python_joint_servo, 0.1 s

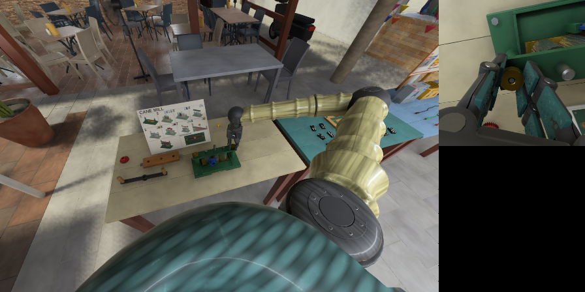R joints 84 78 74 121 77 72 -91, 554 -427 136, 0 0 -100, 69 72 0, 25. Torso joints 800. Base. Head -33 51. Camera 114 -42 843, 53 -34 -78, -54 -84 0
arm.servo_j([1.474, 1.364, 1.283, 2.115, 1.347, 1.258, -1.589])
arm.gripper.move(0.025)
torso.move(0.800)
base.move(0.000, 0.000, 0.000)
head.move(-0.576, 0.889)

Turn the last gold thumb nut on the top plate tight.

arm.servo_j([1.447, 1.367, 1.313, 2.116, 1.345, 1.263, -1.135])
arm.gripper.move(0.000)
torso.move(0.799)
